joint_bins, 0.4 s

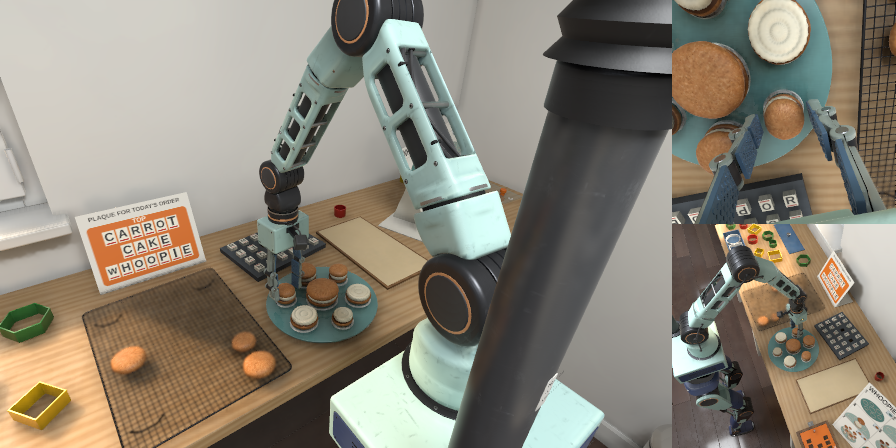R joints 6 36 10 113 -11 31 1, 482 12 59, 1 0 -100, -17 99 0, 54. Torso joints 425. Base. Camera -157 360 647, 69 -53 -50, -59 -80 3

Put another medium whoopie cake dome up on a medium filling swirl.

128 127 128 128 128 129 128 104 128 128 128 128
